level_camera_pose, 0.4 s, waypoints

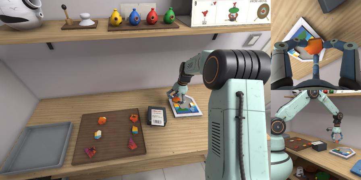R 284 610 519, -1 100 -1, -38 0 92, 44, tips 0 -32 135, 24 15 133, -24 15 132. Base. Head -8 45. Camera 717, 0 71 71, 100 0 0
R571652380499600499462500592044t500500500i500500500m500500500 B500500500 E500500

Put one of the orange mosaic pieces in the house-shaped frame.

R590661391500600500444500583029t500507497i489494495m510494495
